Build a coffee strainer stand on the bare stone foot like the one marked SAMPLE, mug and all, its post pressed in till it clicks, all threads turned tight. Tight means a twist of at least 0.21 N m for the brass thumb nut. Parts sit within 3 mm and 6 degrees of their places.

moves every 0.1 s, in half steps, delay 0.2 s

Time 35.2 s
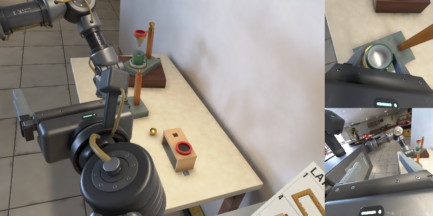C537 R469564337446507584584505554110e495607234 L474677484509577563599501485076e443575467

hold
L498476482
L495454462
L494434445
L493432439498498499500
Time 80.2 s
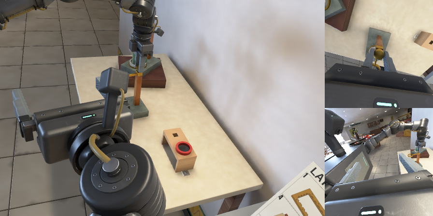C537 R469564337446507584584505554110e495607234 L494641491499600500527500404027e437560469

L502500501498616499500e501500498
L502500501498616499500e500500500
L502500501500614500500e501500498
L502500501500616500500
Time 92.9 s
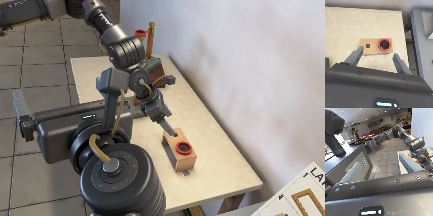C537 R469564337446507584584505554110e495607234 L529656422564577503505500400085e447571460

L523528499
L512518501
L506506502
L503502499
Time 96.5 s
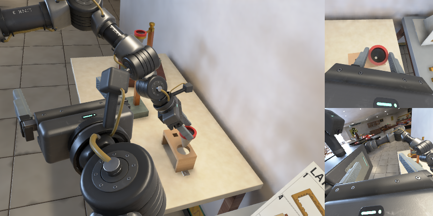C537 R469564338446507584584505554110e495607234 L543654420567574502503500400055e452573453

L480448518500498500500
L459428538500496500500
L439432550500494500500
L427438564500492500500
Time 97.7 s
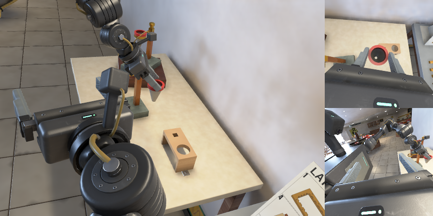C537 R469564337446507584584505554110e495607234 L508626451566574510515500401055e418552481

L413476576499490502500e401496541
L414480574501490503500
L413486576501490503500
L414494574500490500500
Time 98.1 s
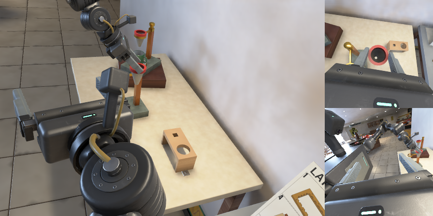C537 R469564338446507584584505554110e495607234 L491621466566574514522500402055e397552490

L419502571500490500500
L441512554
L466522532
L486524513
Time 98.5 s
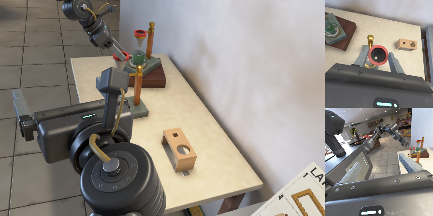C537 R469564338446507584584505554110e495607234 L476621480565574518528500404055e379559497

L498518503500498500500e498518506
Le505514503
hold
hold
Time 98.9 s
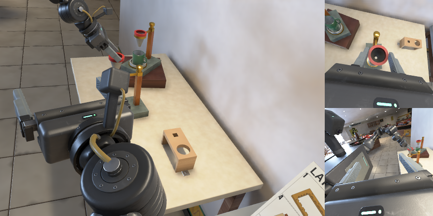C537 R469564337446507584584505554110e495607234 L474624482564574519528500404055e377563498

hold
hold
L503508499502500501500
L504518501
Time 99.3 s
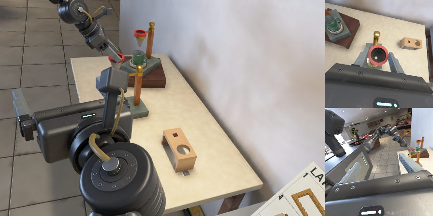C537 R469564338446507584584505554110e495607234 L474624482564574519528500404055e377563498

L503534502
L502546501
L500554500
L498552499
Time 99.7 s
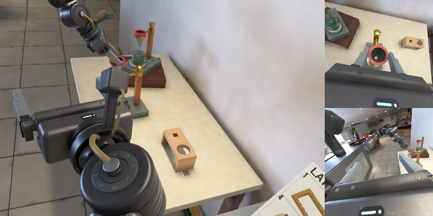C537 R469564337446507584584505554110e495607234 L475629482564575519528501404055e378564499

L498548499
L500540500
L500530500
L500518500500500500521
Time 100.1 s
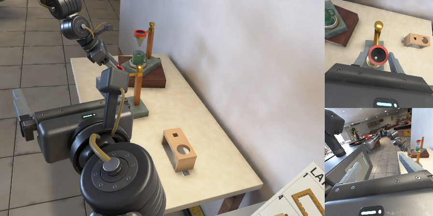C537 R469564338446507584584505554110e495607234 L475640482564574519529501404055e380571500

L500508500
L500502500
hold
hold
hold
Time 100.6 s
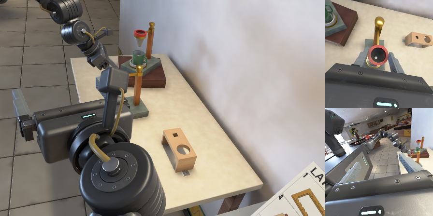C537 R469564337446507584584505554110e495607234 L475642482564574520529501404055e380572500

hold
hold
hold
hold
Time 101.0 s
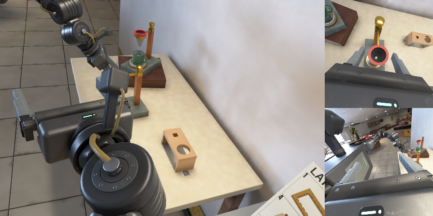C537 R469564338446507584584505554110e495607234 L475643482564574519528501404076e380572500

L482478495e484486499
L460460487e467482499
L442462474e457484499
L431486467
L420516469499494502500
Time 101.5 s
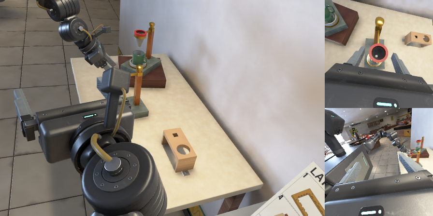C537 R469564338446507584584505554110e495607234 L470638480564574520529501404076e375570500

L414536484499488502500e457540506
L408526517499480502500e432542504
L408502548500476500500e412538497
L429484553500478500500e420524493
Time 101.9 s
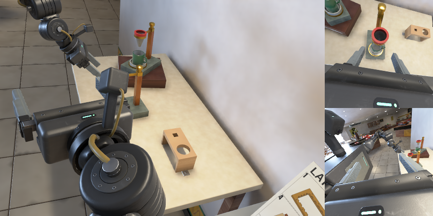C537 R469564337446507584584505554110e495607234 L454641476563575523533500406076e364576501

L450484541500484500500e445508491
L466486532500488500500e458496490
L468488532500488500500e461498490
L469488530500488500500
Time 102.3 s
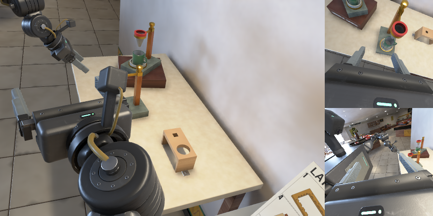C537 R469564338446507584584505554110e495607234 L441639485559574531546500411076e350579500

L474490523500492500500
L481492516500494500500
L489494512
L493494510502496501500
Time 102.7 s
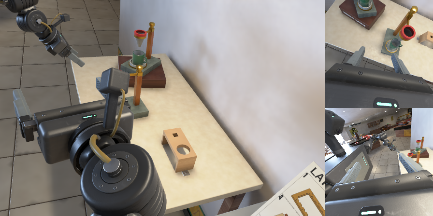C537 R469564338446507584584505554110e495607234 L435637490557574534551500414076e344583498

L493494510
L490494510500496500500
L489494512500496500500
L491494513500496500500
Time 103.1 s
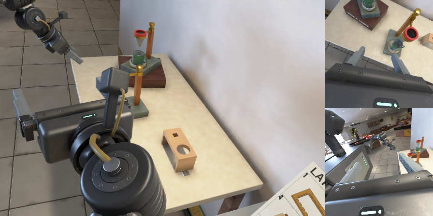C537 R469564337446507584584505554110e495607234 L434635492556574536553500415076e343586498

L492492511
L493494510500496500500
L490494510
Re502500501 L490494510500496500500e494500498
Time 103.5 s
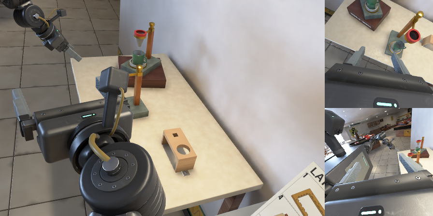C537 R469564338446507584584505554110e495607234 L432634495556575537555500417076e342589498

L490494510500496500500e492496497
Re499498497 L490496510499496502500e491490496
Re501498496 L492494511500496500500e488492496
L491494513e492494497
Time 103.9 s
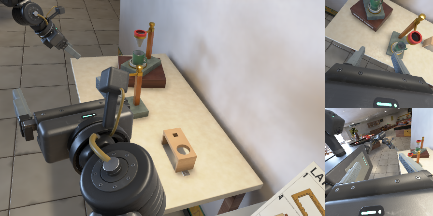C537 R469564338446507584584505554110e495607234 L430633497554575538557500418076e340588497

L496486517500496500500e496494499
L499482519e498494499
L503482517e503494499
L503482517500498500500e503496499
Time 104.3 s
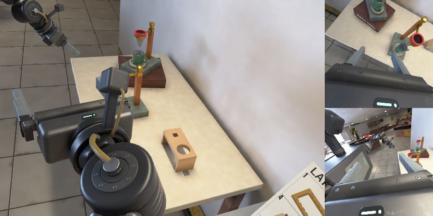C537 R469564338446507584584505554110e495607234 L429631500553575539559500420076e339588497

L503482517e504496501
L502482518501498498500
L502482518503498499500
L500482517502496501500
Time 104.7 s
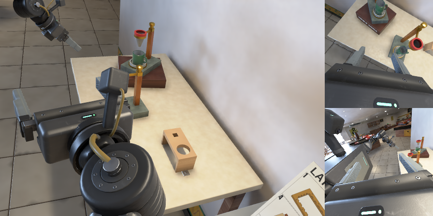C537 R469564338446507584584505554110e494607233 L430627503553575540560500420076e339587497

Re505504503 L501482516e503474499
L507480515500498500500e501494498
L509484516
L512476518
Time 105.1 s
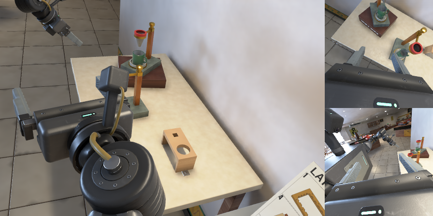C537 R469564338446507584584505554110e494608234 L430624506552575541562501421076e339584497

L511478515e504500501
L508484510
Re504502498
hold
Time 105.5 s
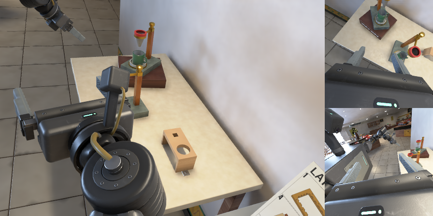C537 R469564338446507584584505554110e494607234 L432621510553574541561500421076e341583497

hold
hold
hold
hold
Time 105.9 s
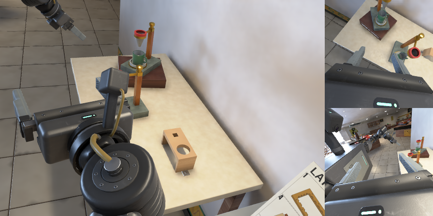C537 R469564338446507584584505554110e494607234 L432620510552575541562500421076e341582497

hold
hold
hold
hold
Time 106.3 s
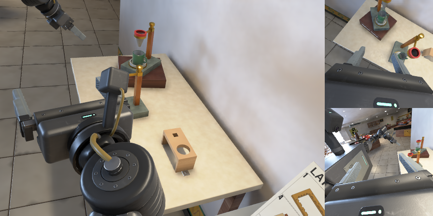C537 R469564338446507584584505554110e494607234 L432620510552574541562500421076e341582497

hold
hold
hold
hold
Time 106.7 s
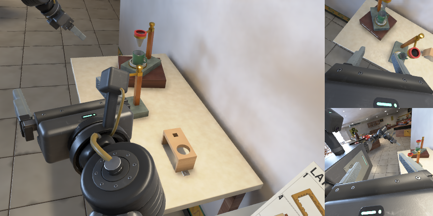C537 R469564338446507584584505554110e494607234 L432620510552575541562500421076e341582497

done
